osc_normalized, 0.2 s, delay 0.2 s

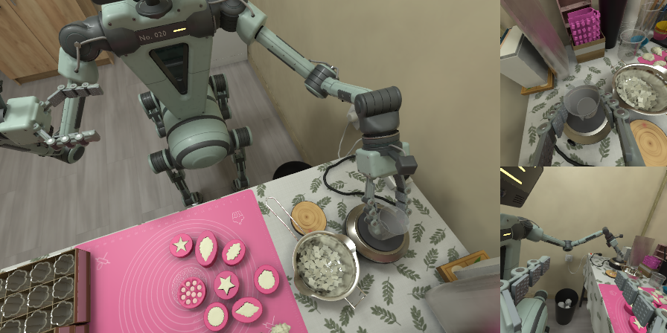R 393 -168 262, 10 99 -7, 99 -10 -4, 116. L 776 336 128, 72 -3 -70, -4 -100 0, 55. Camera 833 21 626, -48 15 -86, 33 94 -2

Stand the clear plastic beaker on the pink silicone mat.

[0.000, 0.000, 0.000, 0.000, 0.000, 0.000, -1.00, -0.010, 0.003, 0.033, 0.000, 0.000, 0.000, 0.16]
